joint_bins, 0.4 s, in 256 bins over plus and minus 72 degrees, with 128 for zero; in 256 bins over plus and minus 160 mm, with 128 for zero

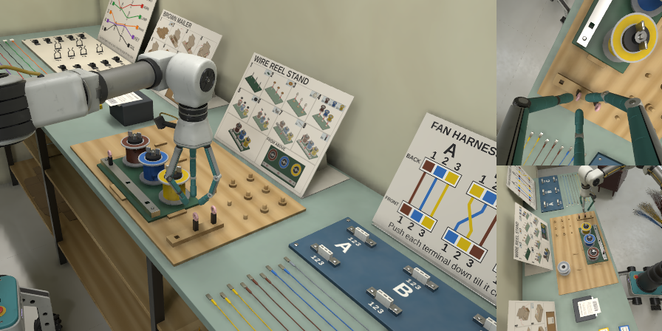R joints 127 62 -120 101 103 -85 21, 589 -413 109, 0 1 -100, 97 22 0, 24, tips 0 -18 200, 16 9 199, -16 9 200. Torso joints 269. Base. Camera 295 -1312 747, 37 78 -50, 91 -40 5

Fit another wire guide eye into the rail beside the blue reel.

128 128 128 128 128 128 129 35 128 128 128 128 128 128 128 128 128 128 128 128 128
